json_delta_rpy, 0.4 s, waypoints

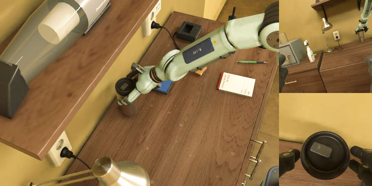R 116 -896 1023, 3 -69 -72, -100 -8 3, 98, tips 0 -62 176, 15 59 178, -15 59 178. L 514 50 1186, 10 -99 -7, -97 -8 -23, 152, tips 0 92 177, 15 -91 178, -15 -91 178. Camera 799 -445 1983, -55 -32 -77, -44 90 -6

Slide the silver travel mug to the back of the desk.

{"right": {"position": {"x": -0.1, "y": 0.1, "z": -26.6}, "rotation": {"roll": -5.4, "pitch": -2.2, "yaw": 0.5}, "thumb": {"thumb_x": 0.0, "thumb_y": 0.3, "thumb_z": 0.0}, "index": {"index_x": 0.0, "index_y": 0.5, "index_z": -0.1}, "middle": {"middle_x": 0.0, "middle_y": -0.3, "middle_z": -0.1}}, "left": {"position": {"x": 0.1, "y": 0.1, "z": 0.0}}}
